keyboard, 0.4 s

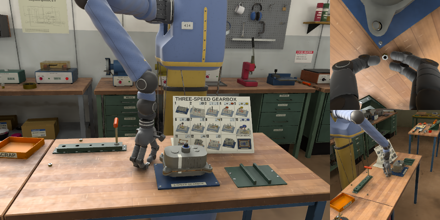R -66 549 936, 0 100 0, -52 0 -85, 22, tips 0 -23 159, 15 22 160, -15 21 160. Base. Camera 552, 1 31 95, 100 -2 0

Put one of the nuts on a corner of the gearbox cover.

> x13 thumb 0 7 0 index 0 -7 0 middle 0 -8 0
